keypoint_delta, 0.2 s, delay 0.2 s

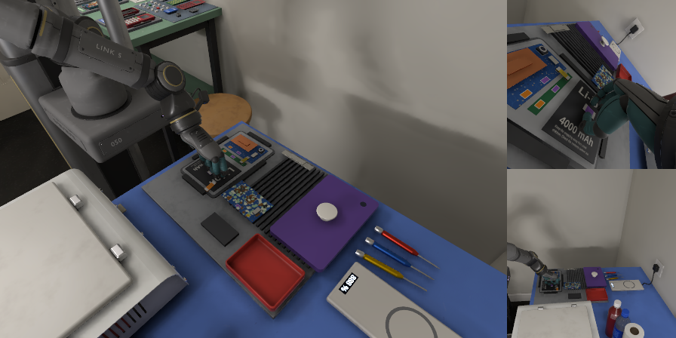R -104 485 468, -1 100 0, 68 1 -74, 8, tips 14 24 90, 15 54 91, 5 37 62. Base. Camera 501, -2 71 70, 100 3 0

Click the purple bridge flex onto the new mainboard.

R500500500505500495495500505t500504500i500492500m500500500 B500500500
